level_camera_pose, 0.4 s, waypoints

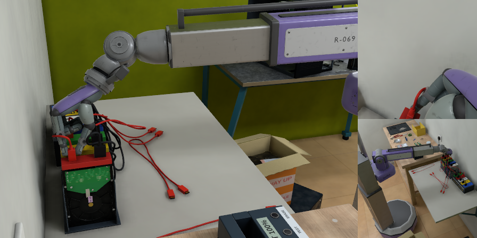R -209 419 728, 5 93 -37, -95 -7 -30, 0, tips 17 37 121, 18 62 122, 7 33 73, -8 29 68, -17 30 59. Base. Camera 604, 1 43 90, 100 -2 0
R448605432505593463405493470000t500500500i500500500m500500500r500500500l500500500 B500500500

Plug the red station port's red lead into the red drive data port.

R448604432505593463405493470009t498490501i496505501m499503513r499502509l499504515
